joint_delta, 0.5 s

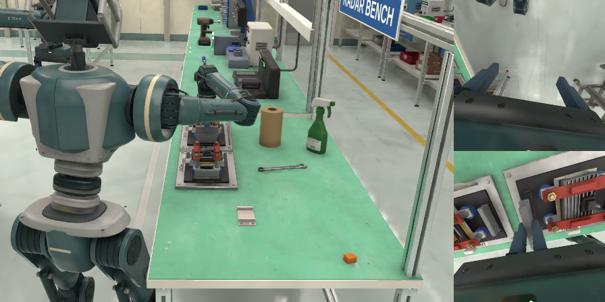R joints 74 38 -69 82 -104 99 117, 535 -221 976, 0 0 -100, -97 -26 0, 12. L joints -15 127 37 123 -51 84 -132, 328 256 1162, 0 0 -100, 0 100 0, 110. Torso joints 428. Base. Camera -1142 -662 1619, 90 19 -39, 22 -97 3

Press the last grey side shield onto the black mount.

R443496478482464432489488 B500500500
